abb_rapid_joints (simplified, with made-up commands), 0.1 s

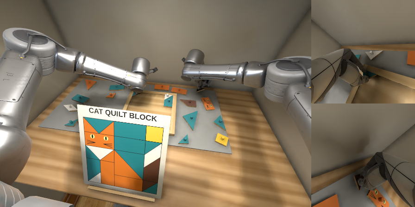R joints 86 31 -95 72 65 -87 123, 795 -161 53, 0 0 -100, 52 -86 0, 1, tips 16 37 134, 18 61 135, 7 47 74, -11 44 65. L joints 88 50 -102 105 59 -84 131, 700 227 49, 1 0 -100, -64 -77 0, 4, tips 16 -35 134, 18 -62 136, 7 -49 67, -11 -46 60. Torso joints 637. Base. Camera 138 13 542, 69 11 -71, 16 -99 0
T_ROB_R: MoveAbsJ [86.5,31.1,-94.8,72.3,64.7,-87.2,122.5], v10, fine, tool0;
T_ROB_R: g_MoveTo 0.6;
T_ROB_R: Set_thumb [16.4,37.4,133.8];
T_ROB_R: Set_index [17.8,61.1,135.2];
T_ROB_R: Set_middle [6.9,47.4,73.6];
T_ROB_R: Set_ring [-10.7,43.5,65.2];
T_ROB_L: MoveAbsJ [87.8,50.3,-102.2,105.1,58.6,-83.7,131.4], v10, fine, tool0;
T_ROB_L: g_MoveTo 4.1;
T_ROB_L: Set_thumb [15.9,-34.8,134.5];
T_ROB_L: Set_index [17.8,-61.6,135.8];
T_ROB_L: Set_middle [7.3,-48.6,67.4];
T_ROB_L: Set_ring [-10.7,-46.2,60.1];
Set_torso [637.5];
Set_base [0.0,0.0,0.0];

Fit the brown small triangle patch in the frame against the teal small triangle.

T_ROB_R: MoveAbsJ [88.5,34.1,-94.1,81.9,62.6,-86.1,119.3], v400, fine, tool0;
T_ROB_R: g_MoveTo 0.0;
T_ROB_R: Set_thumb [17.2,45.4,131.2];
T_ROB_R: Set_index [19.0,53.0,132.3];
T_ROB_R: Set_middle [6.9,47.3,71.6];
T_ROB_R: Set_ring [-10.7,44.0,63.2];
T_ROB_L: MoveAbsJ [88.0,50.4,-102.1,105.3,58.8,-83.8,131.2], v10, fine, tool0;
T_ROB_L: g_MoveTo 10.0;
T_ROB_L: Set_thumb [15.4,-30.2,134.5];
T_ROB_L: Set_index [17.3,-68.6,135.8];
T_ROB_L: Set_middle [7.3,-48.1,68.9];
T_ROB_L: Set_ring [-10.6,-45.7,61.6];
Set_torso [638.6];
